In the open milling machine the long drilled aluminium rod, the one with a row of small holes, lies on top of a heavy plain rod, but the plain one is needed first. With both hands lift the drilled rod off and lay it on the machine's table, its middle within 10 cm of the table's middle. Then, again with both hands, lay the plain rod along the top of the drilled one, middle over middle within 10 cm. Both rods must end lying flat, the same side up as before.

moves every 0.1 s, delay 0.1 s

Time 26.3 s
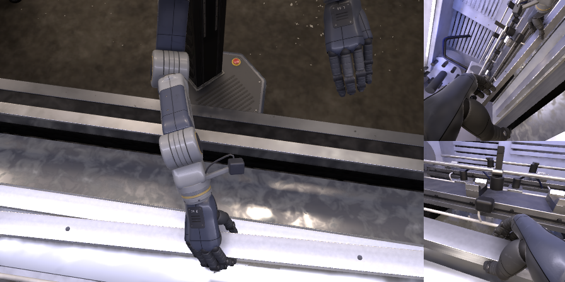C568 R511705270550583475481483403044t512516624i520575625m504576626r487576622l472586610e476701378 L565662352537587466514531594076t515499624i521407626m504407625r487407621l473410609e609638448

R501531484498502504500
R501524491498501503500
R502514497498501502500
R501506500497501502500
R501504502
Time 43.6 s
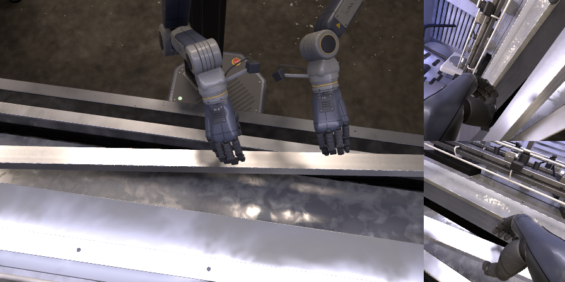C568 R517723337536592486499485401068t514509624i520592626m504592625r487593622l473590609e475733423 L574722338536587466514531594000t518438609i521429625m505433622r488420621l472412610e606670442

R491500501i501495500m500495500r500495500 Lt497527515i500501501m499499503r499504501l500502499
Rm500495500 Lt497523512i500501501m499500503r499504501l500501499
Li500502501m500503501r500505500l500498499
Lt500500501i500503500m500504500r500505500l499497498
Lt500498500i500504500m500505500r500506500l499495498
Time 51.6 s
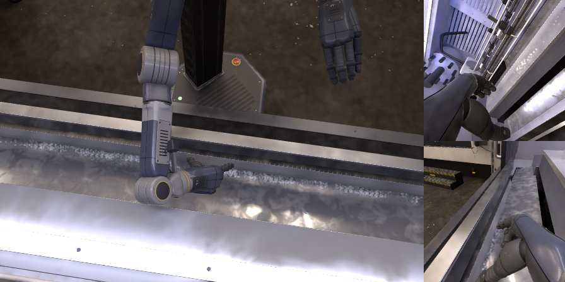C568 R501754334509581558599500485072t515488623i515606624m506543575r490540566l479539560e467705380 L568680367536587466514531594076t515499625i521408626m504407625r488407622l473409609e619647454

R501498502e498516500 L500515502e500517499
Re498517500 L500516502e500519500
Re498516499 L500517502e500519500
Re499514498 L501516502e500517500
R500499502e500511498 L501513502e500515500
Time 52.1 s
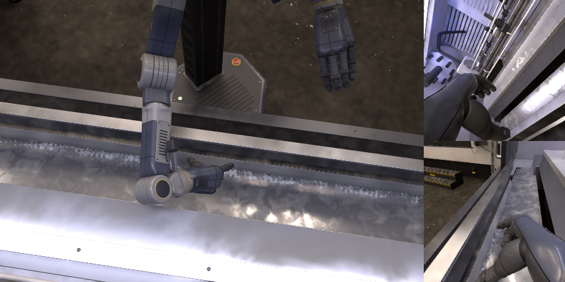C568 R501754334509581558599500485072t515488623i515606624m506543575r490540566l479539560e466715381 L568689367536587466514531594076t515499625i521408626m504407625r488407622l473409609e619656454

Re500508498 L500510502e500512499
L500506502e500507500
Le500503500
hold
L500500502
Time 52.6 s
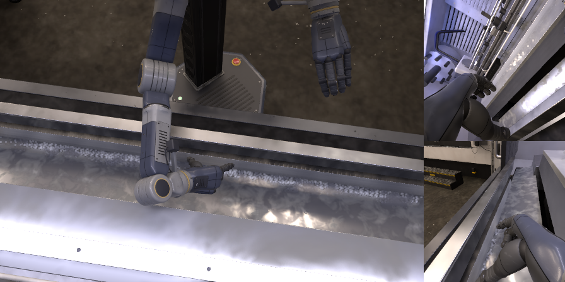C568 R501754334509581558599500485072t515488623i515606624m506543575r490540566l479539560e465718381 L568693367536587466514531594076t515499625i521408626m504407625r488407622l473409609e619659455

hold
hold
hold
hold
Re497496498
Re491493498
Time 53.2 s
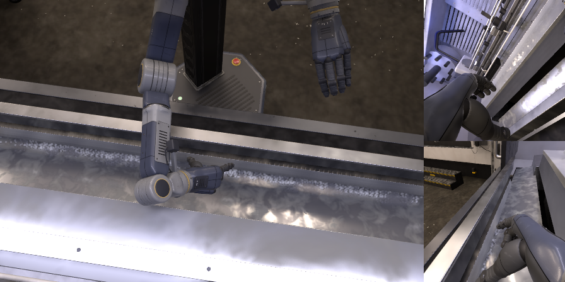C568 R501754334509581558599500485072t515488623i515606624m506543575r490540566l479539560e465717381 L568693367536587466514531594076t515499625i521408626m504407625r488407622l473409609e619659454

Re487492498
Re487491498
Re488489497
Re489488497
Re489488497
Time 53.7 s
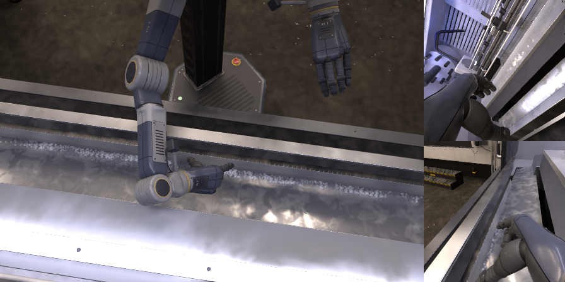C568 R501754334509581559599500485072t515488623i515606624m506543575r490540566l479539560e457712380 L568693367536587466514531594076t515499625i521408626m504407625r488407622l473409609e619659454

Re490487496
Re491486496
Re493486496
Re494485495
Re495485495
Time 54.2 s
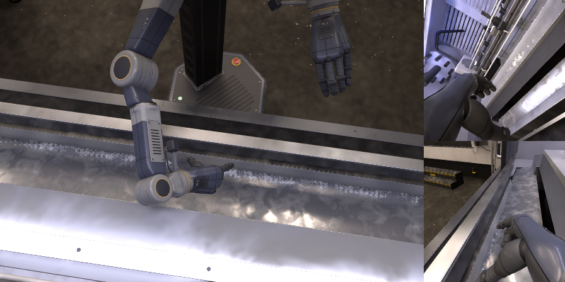C568 R501754334509581558599500485072t515488623i515606624m506543575r490540566l479539560e451705379 L568693367536587466514531594076t515499625i521408626m504407625r488407622l473409609e619659454

Re496484495
Re497484494
Re499484494
Re500484494
Re501483494
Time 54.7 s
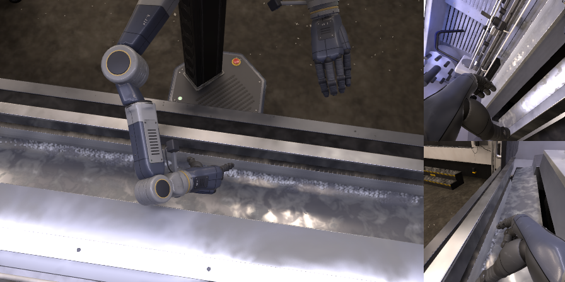C568 R501754334509581558599500485072t515488623i515606624m506543575r490540566l479539560e449696376 L568693367536587466514531594076t515499625i521408626m504407625r488407622l473409609e619659454

hold
R501499502e503494497
hold
hold
hold
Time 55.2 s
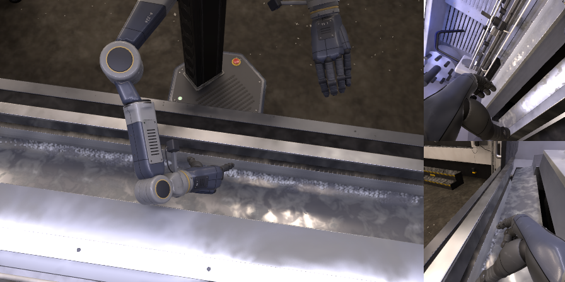C568 R501754334509581558599500485072t515488623i515606624m506543575r490540566l479539560e449692375 L568693367536587466514531594076t515499625i521408626m504407625r488407622l473409609e619659454

hold
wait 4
R501502503498500500500
R502505504496500501500
R504508506494500501500
R506511507492500501500
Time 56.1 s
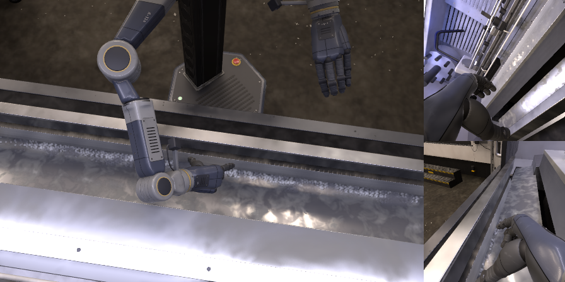C568 R502757335508584554599500485072t515488623i515606624m506543575r490540566l479539560e446693377 L568693367536587466514531594076t515499625i521408626m504407625r488407622l473409609e619659454

R507514508492500501500
R507516509493500501500
R507516508
R506515507
R506517507501500500500
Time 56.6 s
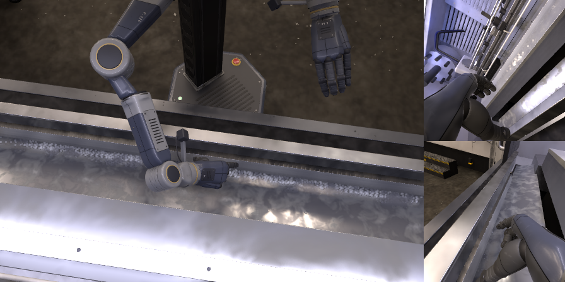C568 R505766338507588546599500485072t515488623i515606624m506543575r490540566l479539560e443697380 L568693367536587466514531594076t515499625i521408626m504407625r488407622l473409609e619659454

R506518508502500500500e510508496
R506517508504500499500
R506517508505500499500
R505515509505500499500
R504513509505500499500
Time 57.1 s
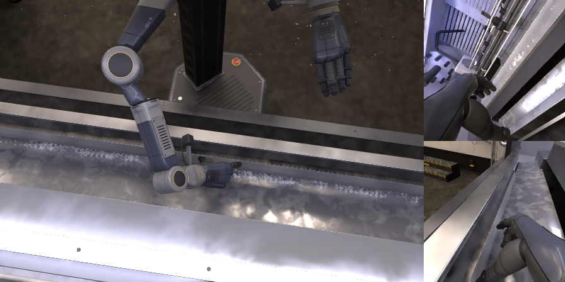C568 R509776342508584553599500485072t515488623i515606624m506543575r490540566l479539560e448703379 L568693367536587466514531594076t515499625i521408626m504407625r488407622l473409609e619659454

R503510509506500499500
R503508509505500500500
R503506509505500500500
R502505509505500499500
R502504509505500499500
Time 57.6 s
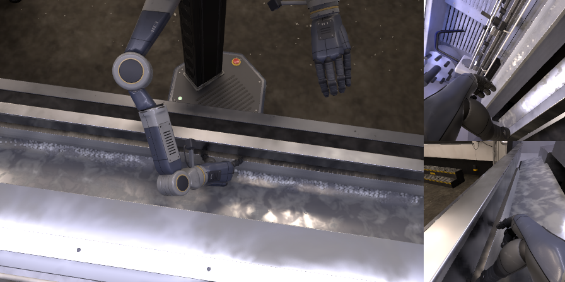C568 R510781347509578562599500485072t515488623i515606624m506543575r490540566l479539560e453707379 L568693367536587466514531594076t515499625i521408626m504407625r488407622l473409609e619659454

R502503509505500499500
R501502509505500499500
R501503508505500500500
R501502507504500500500
R501501505
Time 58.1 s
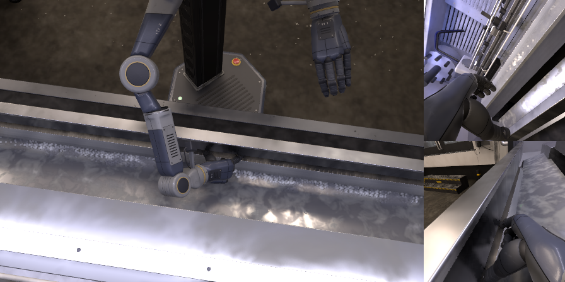C568 R511783351510572569599500485072t515488623i515606624m506543575r490540566l479539560e456710379 L568693367536587466514531594076t515499625i521408626m504407625r488407622l473409609e619659454

R500500504501500500500
R500499503
hold
hold
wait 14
R500501503
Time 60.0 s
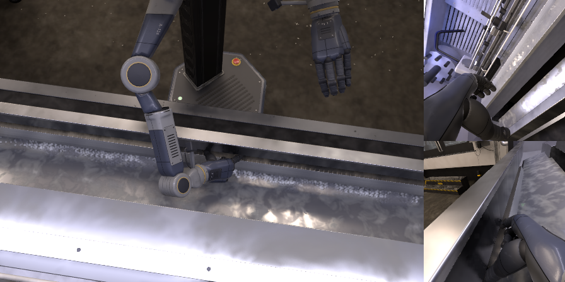C568 R511783351510571569599500485072t515488623i515606624m506543575r490540566l479539560e456711379 L568693367536587466514531594076t515499625i521408626m504407625r488407622l473409609e619659454

R500504503501500499500
R500505503
R501505503501500500500
R501504502
R500504501t498501500
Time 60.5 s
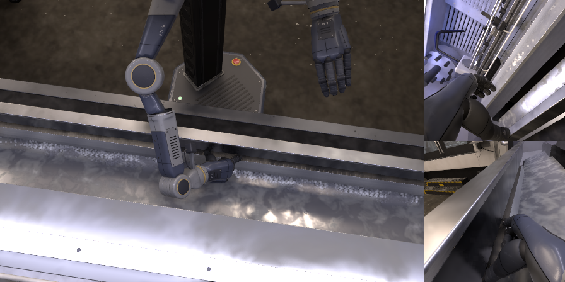C568 R511785352511570571599500485073t518487623i517606624m506543575r490540566l479539560e460712379 L568693367536587466514531594076t515499625i521408626m504407625r488407622l473409609e619659454

R500504501t496501500i498499500
hold
Rt494502500i496499500
Rt493502500
Rt492502500i495498500
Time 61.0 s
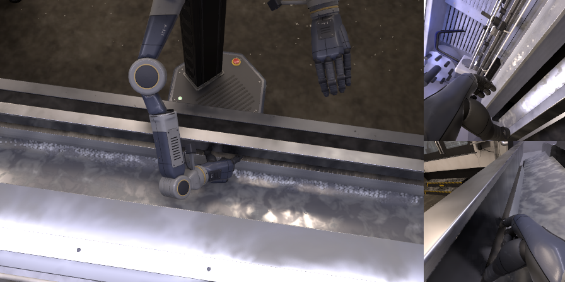C568 R511785352511570571599499485073t519487623i517606624m506543575r490540566l479539560e461713379 L568693367536587466514531594076t515499625i521408626m504407625r488407622l473409609e618659454

Rt492502500
R500504500499500501500t491502500i495498500
R499505499498500501500t491503500
R499505498497500501500t490503500i494498500
R499505497496500502500t489504500i494498500
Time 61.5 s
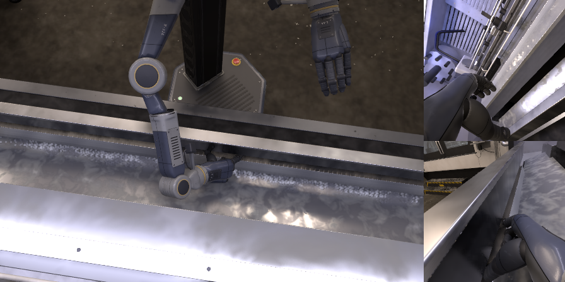C568 R511785352511571570599499486073t520487623i517606624m506543575r490540566l479539560e461713379 L568693367536587466514531594076t515499625i521408626m504407625r488407622l473409609e619659454

R498504494495501502500t488503499
R498503492494501502500t488502499i493498500
R497502490493502502500t488500498i492498499
R496501488492502502500t490498498e491492499
R495501487492502502500t484499497i491498499e491491499
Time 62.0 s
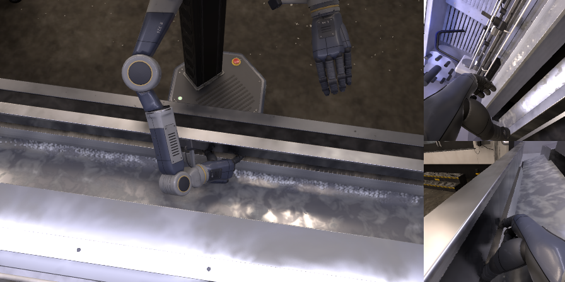C568 R511784349511577563599498485073t520486622i518606624m506543575r490540566l479539560e456710379 L568693368536587466514531594076t515499625i521408626m504407625r488407622l473409609e619659454

R495501487491502502500
R495501486491502502500t486500498i490497499
R495502486491502503500t489501499i491495500
R497499490493502501500t498502501i499498501
R498495493493502501500t505502503i504502501
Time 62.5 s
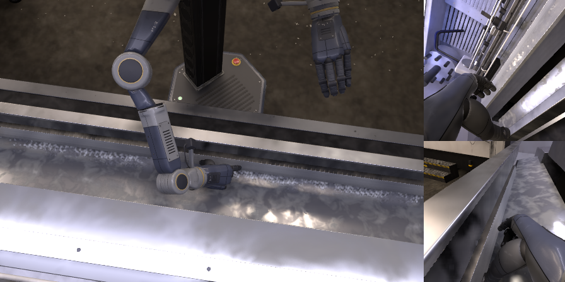C568 R509785341510586551598499482073t508485620i510603623m506543575r490540566l479539560e451707380 L568693366536587466514531594076t515499625i521408626m504407625r488407622l473409609e618659454

R499494496493501501500t505503503
R499495497495500501500i504502500 L501498504
R499497496496500500500t503501501
R499498497497501500500
R500499499
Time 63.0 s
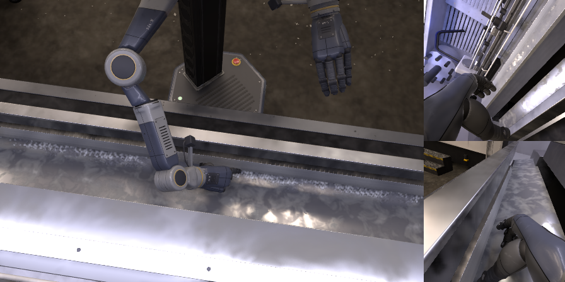C568 R508783338510590543598498481072t514488623i515606624m506543575r490540566l479539560e447705381 L568693367536587466514531594076t515499625i521408626m504407625r488407622l473409609e619659454

L500500502
hold
hold
R501495505503499500500
R501492507506499499500
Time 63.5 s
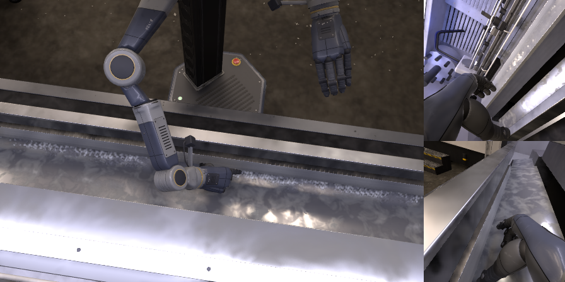C568 R509782339509589544598499481072t515488623i515606624m506543575r490540566l479539560e448705380 L568693367536587466514531594076t515499625i521408626m504407625r488407622l473409609e619659454

R502491509507499499500
R502492512509499499500
R502496513509498499500
R502501513508498499500
R503504512508499499500
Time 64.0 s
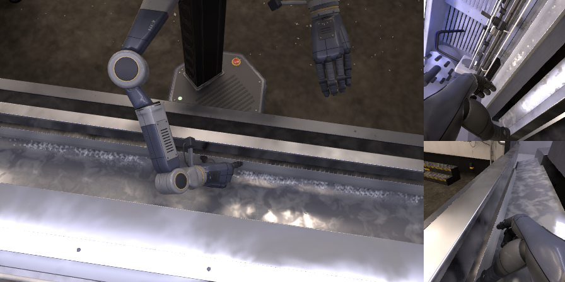C568 R510780345510581558599499484072t515488623i515606624m506543575r490540566l479539560e451706380 L568693367536587466514531594076t515499625i521408626m504407625r488407622l473409609e619659454

R502506513508499499500
R502506514508499499500
R502505513508499499500
R502504511507499499500
R501504509505500499500
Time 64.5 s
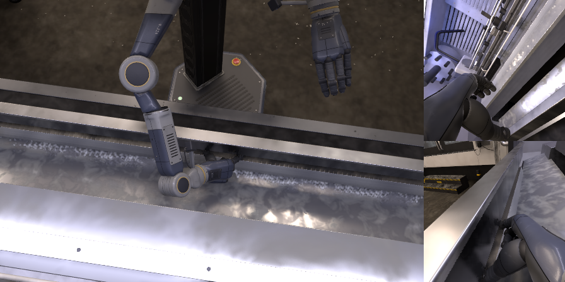C568 R511783351510571570599500486072t515488623i515606624m506543575r490540566l479539560e457711379 L568693367536587466514531594076t515499625i521408626m504407625r488407622l473409609e619659454

R501506506503500500500
R500507502
R500507500499500500500
R500508500
R500508501 L500500501
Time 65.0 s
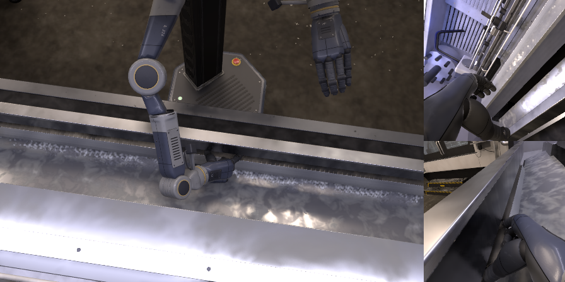C568 R511786352511569571599499485073t520487623i518606624m506543575r490540566l479539560e462713379 L568693367536587466514531594076t515499625i521408626m504407625r488407622l473409609e619659454

R500509501t494502500
Rt492502500
Rt490503500i496498500
Rt487503500i494498500
R499506501t486504500
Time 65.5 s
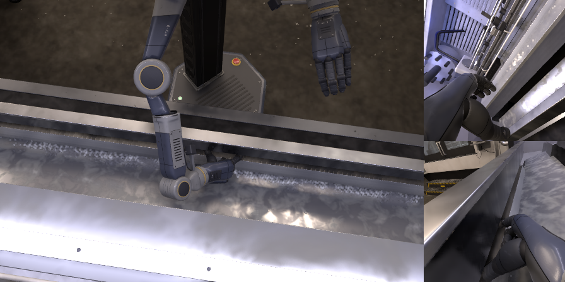C568 R511786352511569572599499485074t522486622i520607623m506543575r490540566l479539560e464714379 L568693367536587466514531594076t515499625i521408626m504407625r488407622l473409609e618659454

Rt485504500i493497500
Rt484505500i492496500
Rt485505500i492496501
Ri491495501
Rt481504499
Rt482502499i491494501
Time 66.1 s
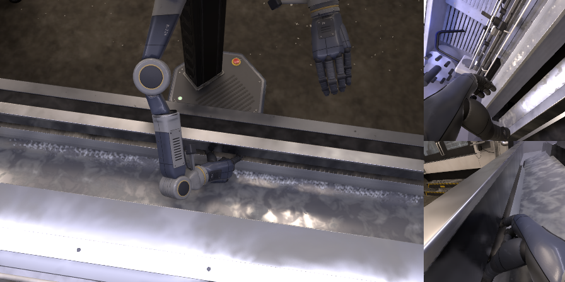C568 R511786352511569572599499485074t521486622i519607623m506543575r490540566l479539560e463714379 L568693368536587466514531594076t515499625i521408626m504407625r488407622l473409609e619660454

R498507498497500502500t482502498i490494500
R497506496495500502500t483501498
R497505495495501502500t484501498i489494500e493495499
R497506494496501501500t487501498
Rt487502499i488494500
